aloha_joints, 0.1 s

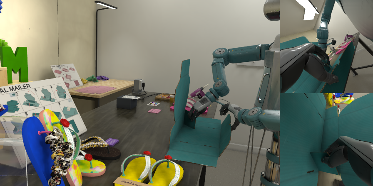R joints 86 14 -125 108 16 -63 66, 440 -21 959, 41 -29 -86, 59 81 1, 0, tips 15 39 123, 22 51 126, 6 50 124. L joints -18 56 -36 132 -22 1 48, 265 92 1003, 38 -55 -74, -43 60 -67, 72, tips 16 -1 124, 21 -88 125, 4 -88 125. Torso joints 440. Base. Camera 294 1310 1337, 32 -93 -19, -94 -33 4
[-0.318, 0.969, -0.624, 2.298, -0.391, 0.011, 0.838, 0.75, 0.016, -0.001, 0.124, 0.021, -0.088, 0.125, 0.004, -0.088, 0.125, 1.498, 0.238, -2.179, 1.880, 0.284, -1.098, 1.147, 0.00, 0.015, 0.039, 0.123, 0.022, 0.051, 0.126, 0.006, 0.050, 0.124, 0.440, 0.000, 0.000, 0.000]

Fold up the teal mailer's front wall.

[0.095, 1.032, -0.936, 2.301, -0.230, -0.188, 0.848, 0.58, 0.014, -0.010, 0.124, 0.021, -0.089, 0.125, 0.004, -0.088, 0.125, 1.487, 0.242, -2.187, 1.864, 0.285, -1.074, 1.147, 0.00, 0.020, 0.072, 0.105, 0.018, 0.024, 0.111, 0.005, 0.041, 0.119, 0.439, 0.000, 0.000, 0.000]
